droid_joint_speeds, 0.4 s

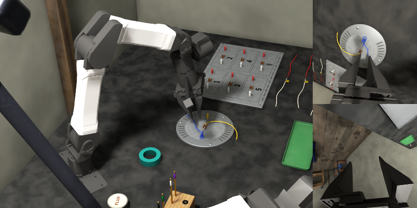R joints -9 -40 139 37 82 5, 300 -307 123, 70 4 -72, 11 98 16, 75. L joints 0 15 102 51 84 50, 416 248 66, 21 -11 -97, -74 64 -23, 22. Camera -276 -746 1017, 39 70 -60, 85 -53 -5

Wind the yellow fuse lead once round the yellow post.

[0.00, 0.00, 0.00, 0.00, 0.00, 0.00, 0.00, 0.32, 0.33, -0.56, 0.10, 0.14, -1.64, 0.71]
